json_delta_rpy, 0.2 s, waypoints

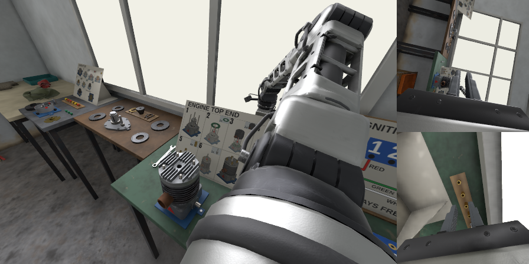R 128 -711 138, 0 0 -100, -6 -100 0, 26. L 480 269 219, 36 -93 0, 0 0 100, 13. Base. Head -60 34. Camera 84 -77 526, 41 -72 -57, -87 -50 0

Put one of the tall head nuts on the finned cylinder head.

{"right": {"position": {"x": 0.0, "y": 0.0, "z": -34.0}, "rotation": {"roll": 0.0, "pitch": -0.2, "yaw": 0.2}}, "left": {"position": {"x": 0.0, "y": -0.1, "z": 0.0}}, "head": {"pan": 0.1, "tilt": 0.0}}
